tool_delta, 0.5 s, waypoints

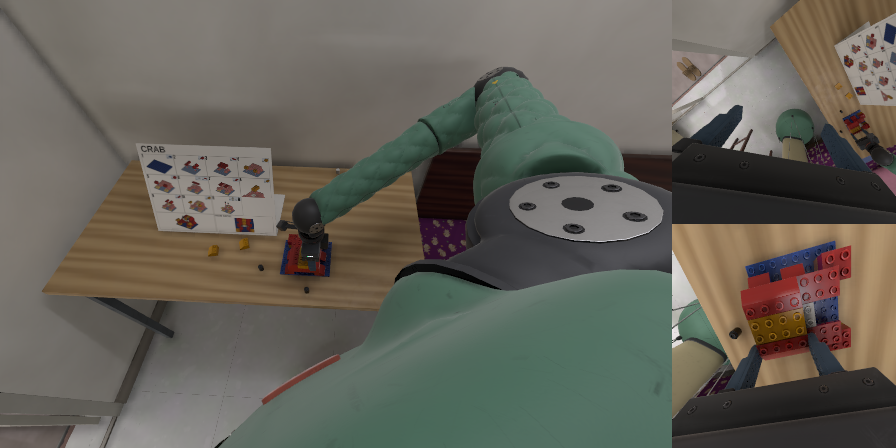R -64 760 415, -1 100 0, 5 0 100, 62. L -674 236 244, 0 100 0, 78 0 63, 110. Head -39 54. Camera 1551, 0 82 58, 100 0 0

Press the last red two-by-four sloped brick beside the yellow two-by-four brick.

R500501503500500500490 L501500501500500500500 E500500
